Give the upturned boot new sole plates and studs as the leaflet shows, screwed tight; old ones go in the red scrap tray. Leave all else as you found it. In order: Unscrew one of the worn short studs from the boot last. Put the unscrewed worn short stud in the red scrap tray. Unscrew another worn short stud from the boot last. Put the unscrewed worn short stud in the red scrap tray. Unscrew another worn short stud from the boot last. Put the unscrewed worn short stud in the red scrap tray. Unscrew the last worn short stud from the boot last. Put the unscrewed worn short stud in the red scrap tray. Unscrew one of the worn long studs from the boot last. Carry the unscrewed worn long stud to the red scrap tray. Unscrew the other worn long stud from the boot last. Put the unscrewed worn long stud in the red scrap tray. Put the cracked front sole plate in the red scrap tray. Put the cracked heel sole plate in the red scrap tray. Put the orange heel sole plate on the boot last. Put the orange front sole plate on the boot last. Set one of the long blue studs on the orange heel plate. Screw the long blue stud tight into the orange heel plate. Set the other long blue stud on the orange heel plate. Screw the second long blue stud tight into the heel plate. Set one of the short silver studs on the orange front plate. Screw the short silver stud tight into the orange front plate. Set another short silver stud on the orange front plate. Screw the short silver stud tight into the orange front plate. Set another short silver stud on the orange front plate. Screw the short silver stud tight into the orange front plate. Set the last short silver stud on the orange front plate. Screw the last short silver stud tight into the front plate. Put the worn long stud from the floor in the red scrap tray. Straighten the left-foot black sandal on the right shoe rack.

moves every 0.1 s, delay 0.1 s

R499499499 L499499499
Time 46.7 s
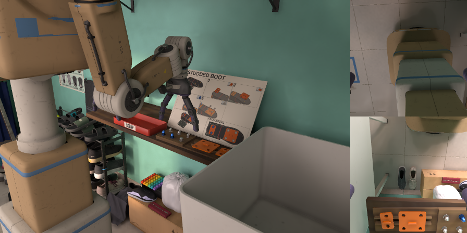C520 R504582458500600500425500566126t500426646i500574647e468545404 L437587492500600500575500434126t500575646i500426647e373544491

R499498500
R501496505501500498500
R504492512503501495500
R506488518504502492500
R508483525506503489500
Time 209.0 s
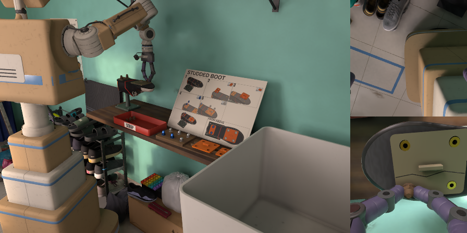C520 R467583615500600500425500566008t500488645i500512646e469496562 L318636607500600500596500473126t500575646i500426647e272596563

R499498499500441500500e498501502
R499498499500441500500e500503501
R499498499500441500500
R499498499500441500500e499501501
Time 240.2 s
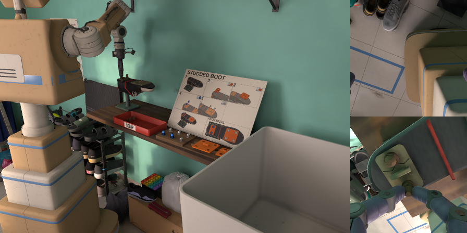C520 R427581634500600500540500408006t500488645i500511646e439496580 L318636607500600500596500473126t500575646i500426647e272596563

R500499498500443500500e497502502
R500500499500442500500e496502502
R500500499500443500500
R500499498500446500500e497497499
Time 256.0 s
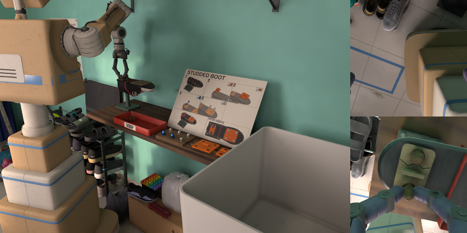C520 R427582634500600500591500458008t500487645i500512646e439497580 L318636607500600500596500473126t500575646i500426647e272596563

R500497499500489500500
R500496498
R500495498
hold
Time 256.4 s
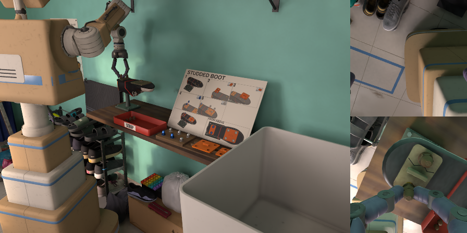C520 R427581634500600499597500474008t500487645i500512646e438496580 L318636607500600500596500473126t500575646i500426647e272596563

hold
hold
R502491493500505500500
R505485485500512500500
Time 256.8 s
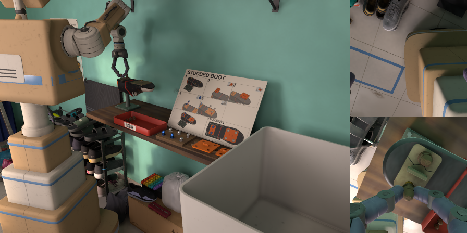C520 R427581633500600499596500473008t500487645i500512646e438496580 L318636607500600500596500473126t500575646i500426647e272596563

R509488473500527500500
R512495463500542500500
R513498458500550500500e543499479
R513498457500552501500e536495477
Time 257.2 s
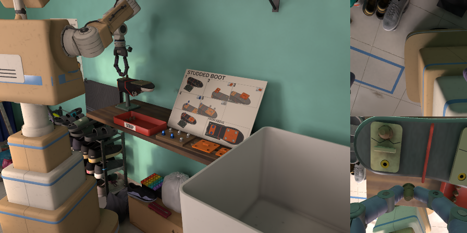C520 R430577624500600500580500440008t500487645i500512646e450492574 L318636607500600500596500473126t500575646i500426647e272596563

R513499457499553501500e533496475
R513499457499553500500e529496475
R513499457499553500500e526497474
R513500456499553501500e526500473
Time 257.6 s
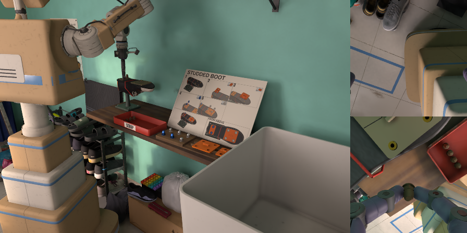C520 R436577604500600501506501400008t500487645i500512646e465491563 L318636607500600500596500473126t500575646i500426647e272596563

R513504457498553501500
R513508459498554500500
R513517462499553501500
R513524467500552502500e522520479
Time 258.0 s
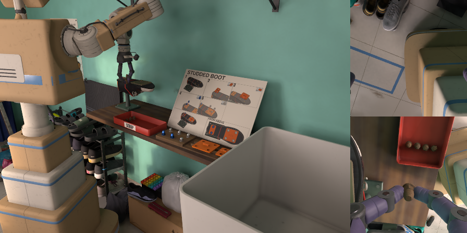C520 R441579588500600501442501419008t500487645i500512646e477493551 L318636607500600500596500473126t500575646i500426647e272595563

R511530472500553504500e520523480
R510534476500553505500
R510536478499553507500
R510535479498552507500
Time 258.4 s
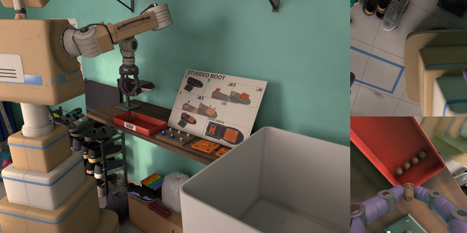C520 R447594575495600503400495492008t500487645i500512646e486503541 L318636607500600500596500473126t500575646i500426647e272596563

R510536480496552506500
R509534482495547503500
R506529486496531499500
R502522491497514496500e500517508
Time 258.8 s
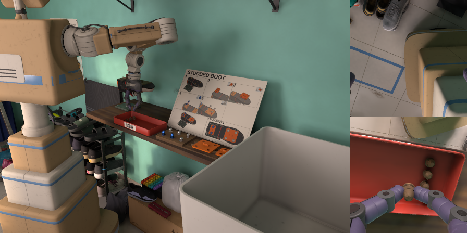C520 R451609567490600503420491560008t500487645i500512646e492516532 L318636607500600500596500473126t500575646i500426647e272596563

R500512495e499510507
Re500505501
R499499499
hold
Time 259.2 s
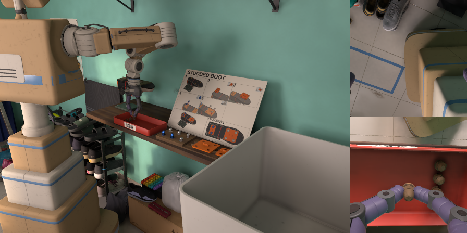C520 R452614566494600501425494565008t500487645i500512646e492520534 L318636607500600500596500473126t500575646i500426647e272596563

R499499500
R498506500500500497500
R497514500499500495500
R497518500499500495500
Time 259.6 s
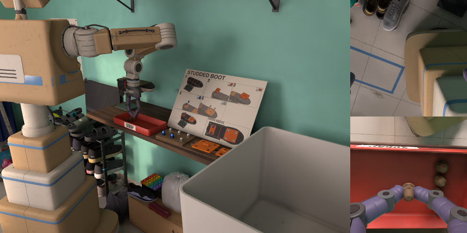C520 R452617566496600501424496565008t500487645i500512646e492521536 L318636607500600500596500473126t500575646i500426647e272596563

R498518499500500497500
R499515499
R499509499500500499500
R499504499
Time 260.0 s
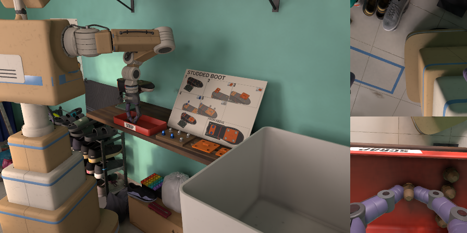C520 R451624566500600500424500565008t500487645i500512646e490525542 L318636607500600500596500473126t500575646i500426647e272596563

hold
hold
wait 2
R499498500
R498498501
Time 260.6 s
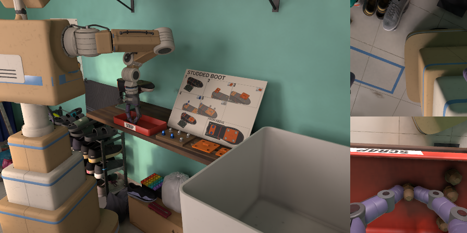C520 R451625566500600500424500565008t500487645i500512646e489526542 L318636607500600500596500473126t500575646i500426647e272596563

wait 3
Rt500509496i500486494
Rt500501500i500499500
Rt500498500i500502500
Rt500498500i500502500
hold
